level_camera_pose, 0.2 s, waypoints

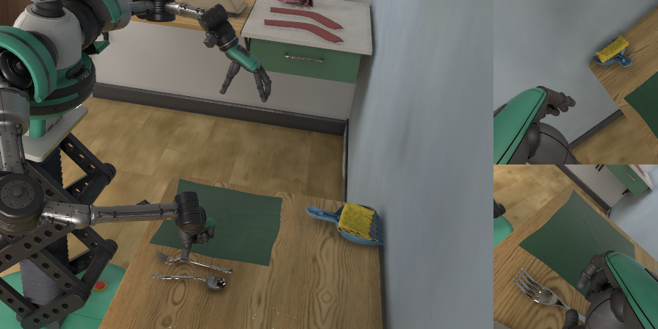R -48 948 1125, 0 100 0, 15 0 99, 18, tips 17 23 106, 17 69 108, 6 43 74, -10 40 66, -22 39 60. L 61 729 1544, 0 100 0, -98 0 19, 96, tips 15 12 123, 21 -106 124, 4 -106 125, -13 -107 122, -28 -104 102. Base. Camera 993, 5 53 85, 100 -9 0
R488737531500600500515500599018t500500500i500500500m500500500r500500500l500500500 L515682636500600500402500519096t500500500i500500500m500500500r500500500l500500500 B500500500

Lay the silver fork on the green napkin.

R488738531499600500516500599018i500498500r500500501 B501500500
